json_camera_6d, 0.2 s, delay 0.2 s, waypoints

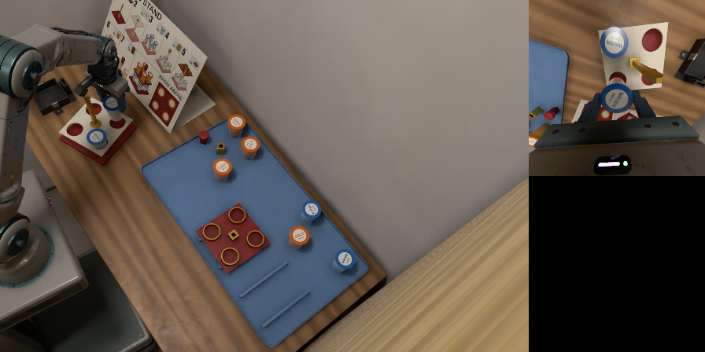R -442 -214 1393, -11 46 88, -87 -48 14, 56. Base. Camera 1330, 12 -46 -88
{"arm": {"position": [-0.442, -0.214, 1.393], "rotation": [-0.483, 0.748, -0.456, -0.868, -0.477, 0.137], "gripper": 0.056}, "base": [0.000, 0.000, 0.000]}

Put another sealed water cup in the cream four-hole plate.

{"arm": {"position": [-0.445, -0.209, 1.404], "rotation": [-0.491, 0.745, -0.451, -0.863, -0.487, 0.135], "gripper": 0.046}, "base": [0.000, 0.000, 0.000]}
